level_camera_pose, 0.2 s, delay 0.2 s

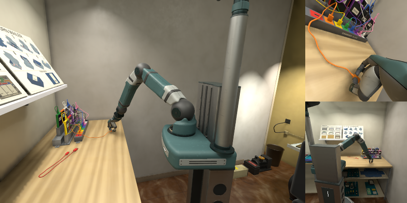R -311 491 1126, 2 100 2, -75 0 66, 1, tips 18 35 106, 19 58 108, 6 45 63. Base. Camera 501, 1 20 98, 100 -3 0
R422623531502600502425500566001t500500500i500500500m500500500 B500500500

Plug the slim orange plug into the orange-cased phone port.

R422625532504600505422500562000t500504498i501496498
